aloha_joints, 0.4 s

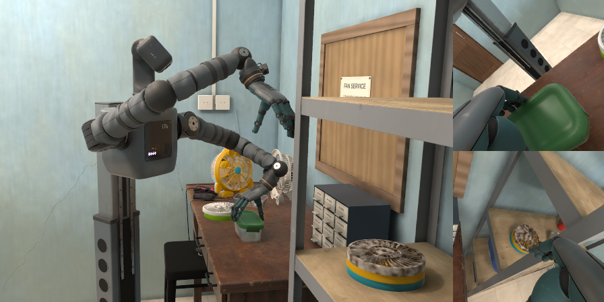R joints 115 5 -77 67 -106 96 -120, 513 42 1201, 0 0 -100, 100 0 0, 96, tips 15 -12 123, 21 106 124, 4 106 125, -13 107 122, -28 104 102. L joints 11 74 -31 91 108 -95 -129, 250 340 823, -2 -9 -100, 69 72 -7, 96, tips 15 9 124, 21 -102 125, 4 -101 125, -12 -101 121, -28 -97 106. Torso joints 736. Camera 1054 -960 1328, -56 81 -16, 82 57 1
[0.199, 1.297, -0.547, 1.594, 1.883, -1.650, -2.252, 1.00, 0.015, 0.009, 0.124, 0.021, -0.102, 0.125, 0.004, -0.101, 0.125, -0.012, -0.101, 0.121, -0.028, -0.097, 0.106, 2.004, 0.080, -1.340, 1.169, -1.851, 1.678, -2.093, 1.00, 0.015, -0.012, 0.123, 0.021, 0.106, 0.124, 0.004, 0.106, 0.125, -0.013, 0.107, 0.122, -0.028, 0.104, 0.102, 0.736]

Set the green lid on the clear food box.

[0.171, 1.317, -0.549, 1.642, 1.854, -1.587, -2.229, 0.86, 0.015, 0.007, 0.125, 0.021, -0.100, 0.126, 0.004, -0.100, 0.125, -0.012, -0.100, 0.122, -0.028, -0.097, 0.106, 2.003, 0.078, -1.341, 1.165, -1.852, 1.677, -2.095, 1.00, 0.015, -0.012, 0.123, 0.021, 0.106, 0.124, 0.004, 0.106, 0.125, -0.013, 0.107, 0.122, -0.028, 0.104, 0.102, 0.736]
